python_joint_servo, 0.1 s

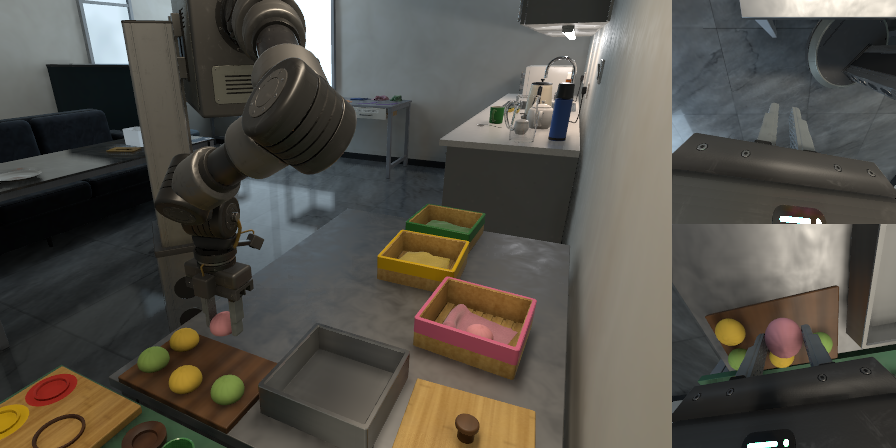R joints -18 73 -112 127 57 -42 13, -74 -407 95, 0 0 -100, 64 -77 0, 48. L joints 87 55 -114 137 -72 -20 105, 328 330 222, -1 0 -100, -90 -44 1, 16. Torso joints 901. Base. Camera -142 -1082 548, 36 85 -38, 92 -40 -1
right.servo_j([-0.317, 1.270, -1.955, 2.214, 0.987, -0.725, 0.231])
right.gripper.move(0.048)
left.servo_j([1.511, 0.952, -1.990, 2.384, -1.262, -0.352, 1.835])
left.gripper.move(0.016)
torso.move(0.901)
base.move(0.000, 0.000, 0.000)

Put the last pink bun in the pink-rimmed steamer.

right.servo_j([-0.239, 1.381, -1.925, 2.320, 0.862, -0.758, 0.281])
right.gripper.move(0.047)
left.servo_j([1.512, 0.951, -1.990, 2.385, -1.262, -0.351, 1.836])
